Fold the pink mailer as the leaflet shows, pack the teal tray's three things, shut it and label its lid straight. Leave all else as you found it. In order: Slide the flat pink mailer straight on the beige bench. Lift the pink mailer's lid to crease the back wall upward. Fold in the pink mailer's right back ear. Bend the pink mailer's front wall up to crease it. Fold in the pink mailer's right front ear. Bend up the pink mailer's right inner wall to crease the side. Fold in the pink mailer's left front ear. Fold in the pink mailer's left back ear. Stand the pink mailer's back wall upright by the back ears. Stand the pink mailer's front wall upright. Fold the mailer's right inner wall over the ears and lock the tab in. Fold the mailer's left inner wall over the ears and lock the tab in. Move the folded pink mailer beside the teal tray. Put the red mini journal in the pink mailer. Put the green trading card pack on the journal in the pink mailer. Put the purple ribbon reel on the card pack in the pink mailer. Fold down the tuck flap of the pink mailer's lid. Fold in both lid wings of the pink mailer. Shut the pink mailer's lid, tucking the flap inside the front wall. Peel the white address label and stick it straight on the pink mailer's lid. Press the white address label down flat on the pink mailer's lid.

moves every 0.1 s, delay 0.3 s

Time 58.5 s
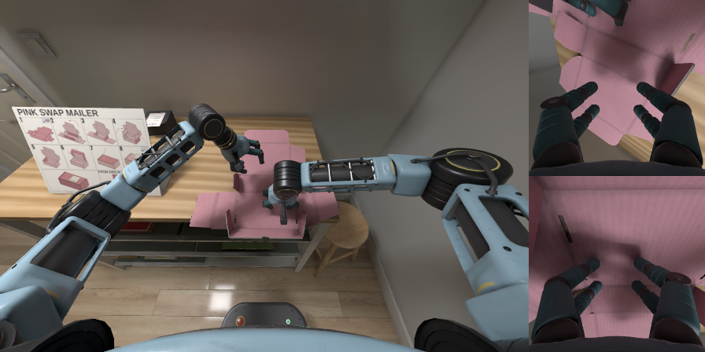C550 R510630328500595531400500501044t519470631i519530631m481530631r481470631e582559294 L485605352542588521418547467051t519534631i519467631m481466631r481533631e412581289 E500550

L489498500463472485500
L489499500463471485500e502503500
L489499499463471484500e498505497
L489500499462471484500
L489499499462472484500
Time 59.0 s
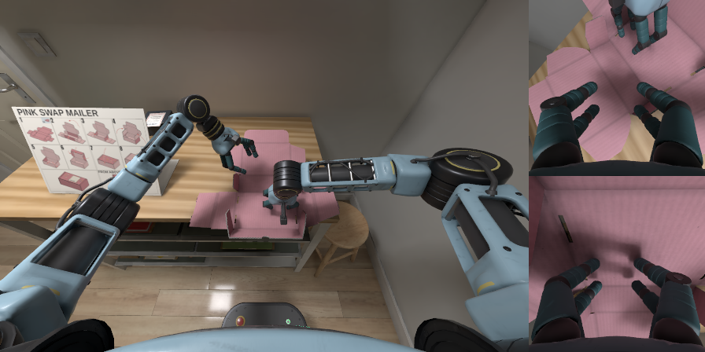C550 R510630328500595531400500502044t519470631i519530631m481530631r481470631e582559294 L481603351559581494453528416051t519534631i519466631m481466631r481534631e415582290 E500550

L489499499462472485500
L489500499462472485500
L490500498463471485500
L491501498465472484500
L495507499477476481500
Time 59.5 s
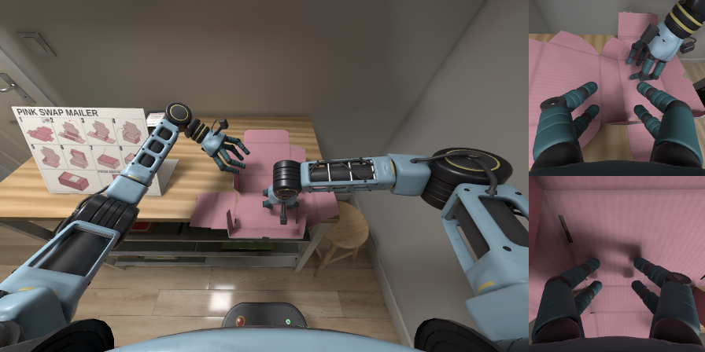C550 R510630328501595531400500502044t519470631i519530631m481530631r481470631e582559294 L476602350580558484494481402051t519534631i519466631m481466631r481534631e413586286 E500550

L499515501491479478500
L503521503502480476500
L505523502507481476500
L503518495509483478500
L501512486510486481500
